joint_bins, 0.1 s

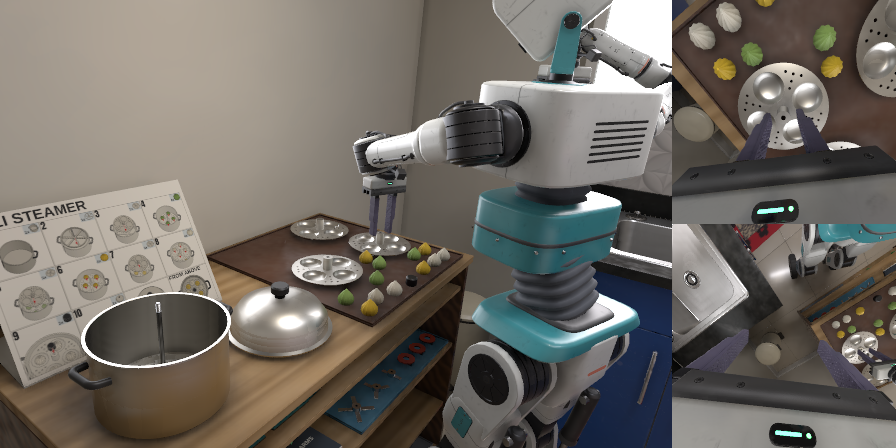R joints 147 76 -109 119 -59 115 -112, 300 -350 396, 0 0 -100, 34 94 0, 128. L joints 72 0 -79 48 70 -86 47, 562 15 64, 0 0 -100, 0 100 0, 46. Torso joints 397. Base. Camera -519 868 558, 80 -51 -33, -52 -85 5

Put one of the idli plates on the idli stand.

128 128 128 128 128 128 128 255 127 127 128 126 127 130 127 91 128 128 128 128
